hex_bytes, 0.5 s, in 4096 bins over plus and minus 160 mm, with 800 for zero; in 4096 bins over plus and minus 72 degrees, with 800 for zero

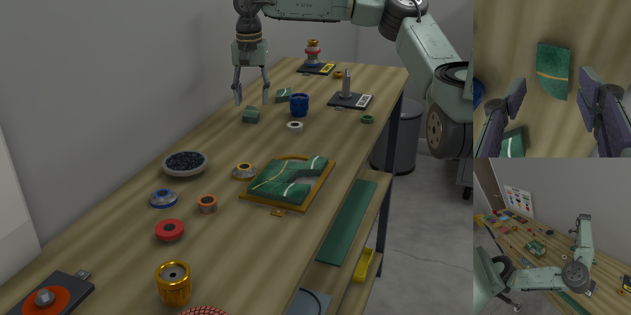R 13 468 1157, 0 100 0, -98 0 19, 57. Base. Camera 526, -3 49 87, 100 6 0

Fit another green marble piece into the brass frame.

80180291F800800800866800800800
